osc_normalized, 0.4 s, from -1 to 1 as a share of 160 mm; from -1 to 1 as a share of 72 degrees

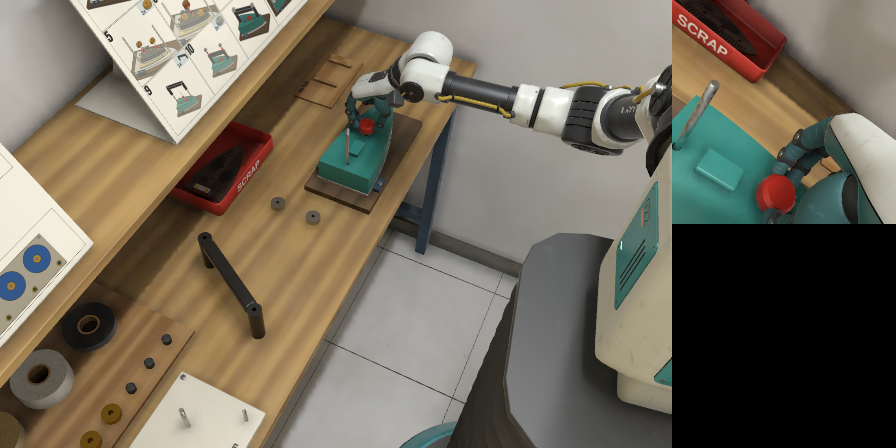R 458 -527 103, 0 0 -100, 99 -17 0, 24, tips 14 28 124, 23 68 125, 6 67 125, -10 43 56, -22 42 51. Base. Camera 248 432 1035, 17 -59 -79, -96 -29 1

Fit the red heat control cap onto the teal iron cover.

[0.001, 0.001, -0.032, 0.000, 0.000, 0.000, 0.81, 0.010, 0.000, 0.005, 0.000, 0.000, 0.000, 0.002, -0.006, 0.000, 0.000, 0.000, 0.000, 0.000, 0.000, 0.000, 0.000, 0.000, 0.000]
